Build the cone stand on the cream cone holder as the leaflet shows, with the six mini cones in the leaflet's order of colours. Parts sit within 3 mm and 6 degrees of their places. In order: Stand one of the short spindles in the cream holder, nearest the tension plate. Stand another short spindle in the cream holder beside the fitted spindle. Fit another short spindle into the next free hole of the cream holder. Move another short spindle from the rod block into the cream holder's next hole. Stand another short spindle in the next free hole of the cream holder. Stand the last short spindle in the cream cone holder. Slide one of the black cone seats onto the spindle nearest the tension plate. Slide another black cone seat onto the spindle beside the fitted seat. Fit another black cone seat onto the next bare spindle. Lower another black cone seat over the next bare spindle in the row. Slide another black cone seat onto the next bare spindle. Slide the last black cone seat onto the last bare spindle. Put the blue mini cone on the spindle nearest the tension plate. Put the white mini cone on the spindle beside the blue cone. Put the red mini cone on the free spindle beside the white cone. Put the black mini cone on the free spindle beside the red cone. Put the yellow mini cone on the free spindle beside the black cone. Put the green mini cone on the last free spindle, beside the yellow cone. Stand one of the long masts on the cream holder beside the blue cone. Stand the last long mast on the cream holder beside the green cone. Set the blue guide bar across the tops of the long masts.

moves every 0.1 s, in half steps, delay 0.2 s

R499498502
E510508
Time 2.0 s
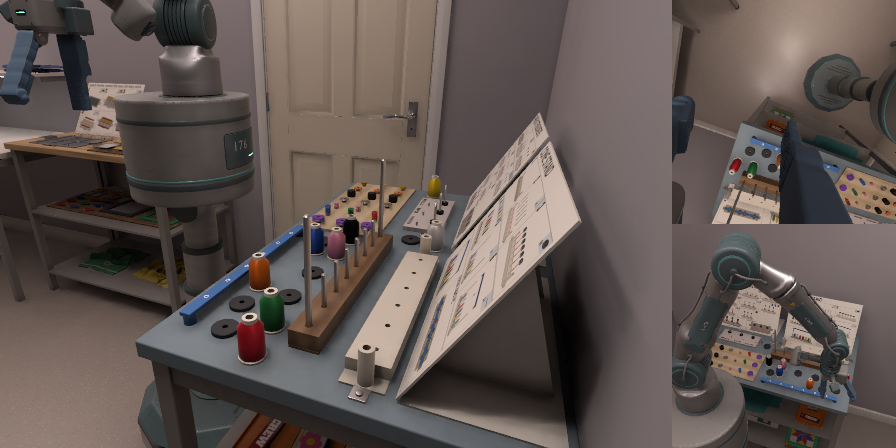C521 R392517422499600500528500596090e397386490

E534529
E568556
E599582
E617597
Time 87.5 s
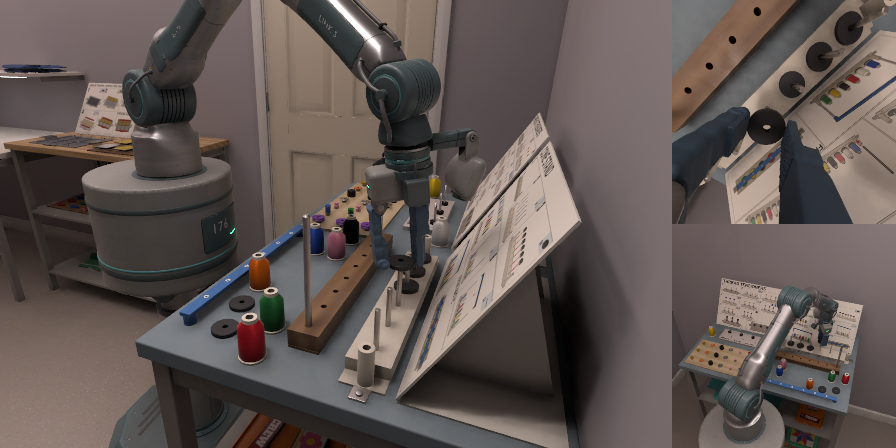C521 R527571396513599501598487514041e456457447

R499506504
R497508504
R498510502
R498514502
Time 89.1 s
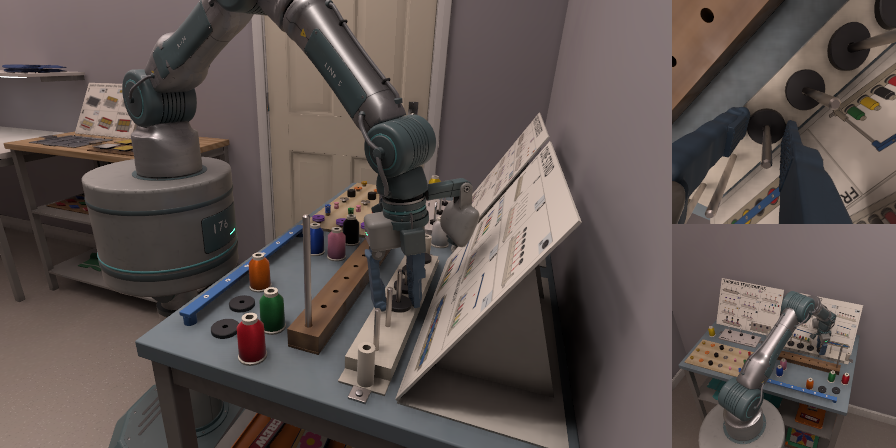C521 R527589395513599501598487514041e461467443

R499500504500500502509
hold
R498498502
R498496502
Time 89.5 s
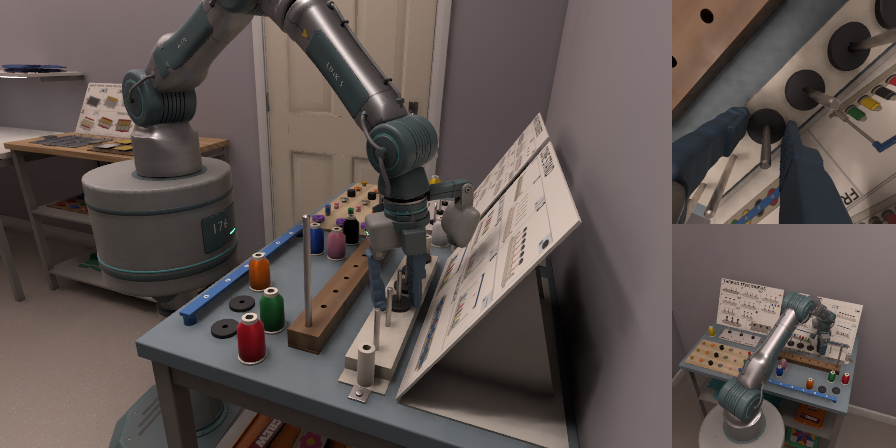C521 R527589396512599501598488514045e461467443

R500484502
R502468502
R502438502
R497414504
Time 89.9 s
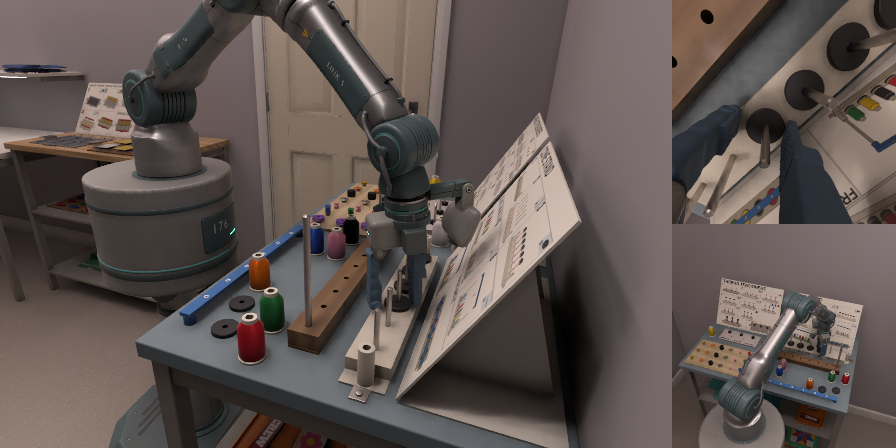C521 R527589395512599501598488514050e461467443

R493400505
R483404508500498500503
R453430516500492500503
R420462522500484500500
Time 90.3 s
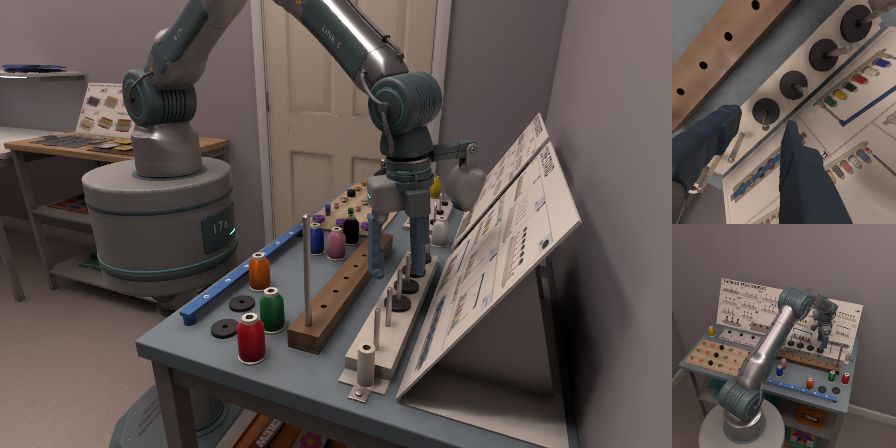C521 R527572396512599501598488514050e456458447

R401484522500480500500
R397494513500480500500
R396498503502478500500
R396498493502476501500
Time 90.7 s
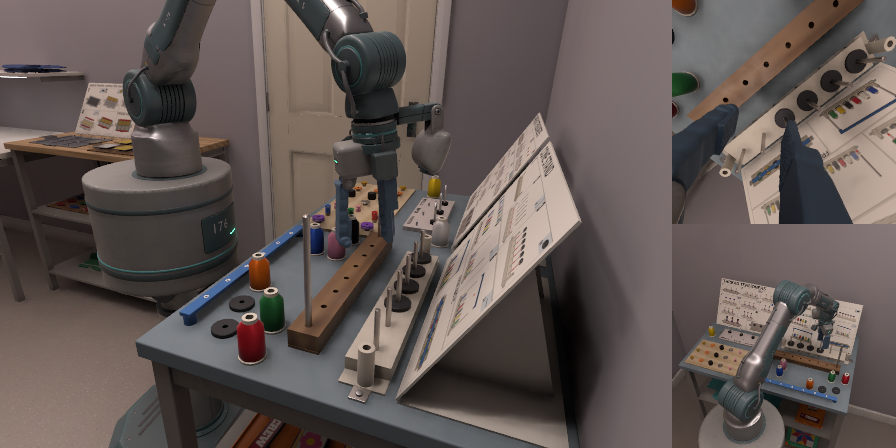C521 R512563399513599502596487524053e445445451

R398498483499476502500
R399498478499476502500
R399498475499476502500
R400498472500478500500
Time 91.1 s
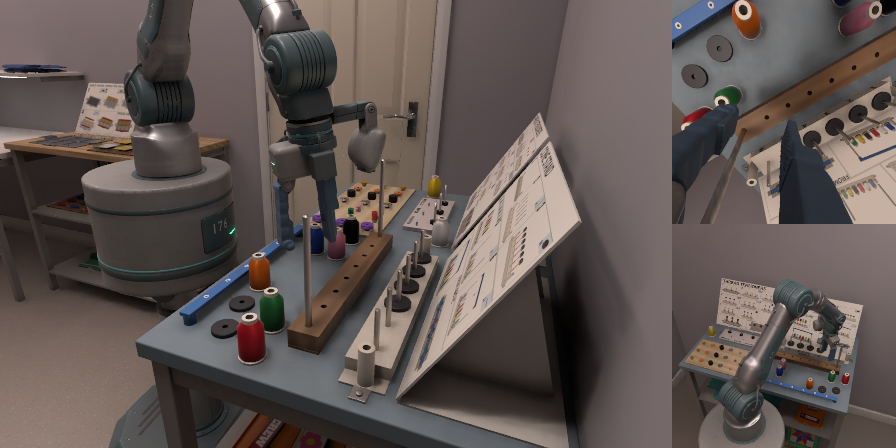C521 R490563398513599505590487541053e434439451

R402508475501476503500
R409524477501476503500
R434554484499484502500
R458580489
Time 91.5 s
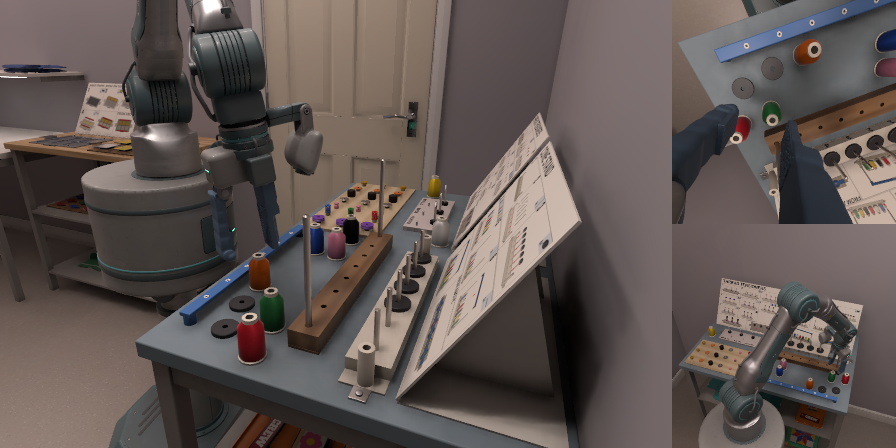C521 R468564392511599507582487556053e424436448

R482592496
R494590501
R498568503
R498542503
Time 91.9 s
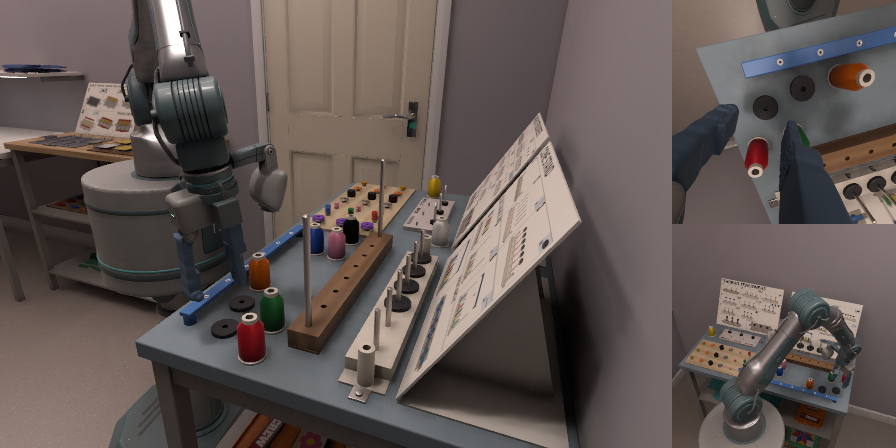C521 R458579389510599508577487562053e424443438

R498516503
hold
hold
hold
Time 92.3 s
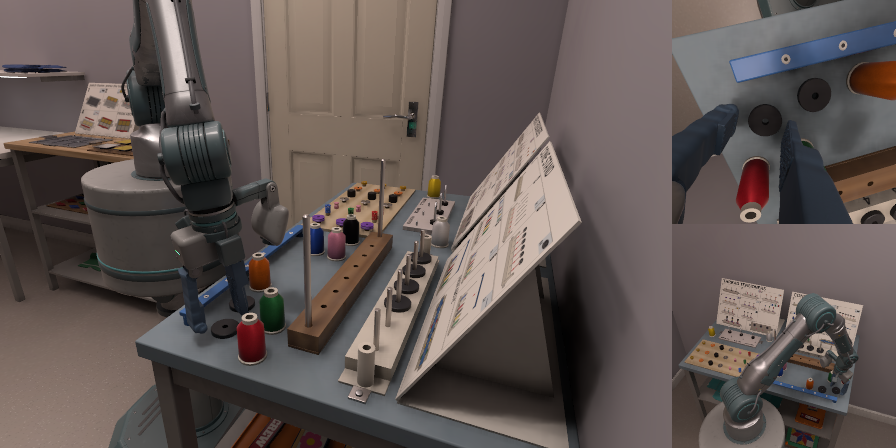C521 R458591389510599508578487562053e427449433

hold
R500506503
R500514503
R499518502
R497518500
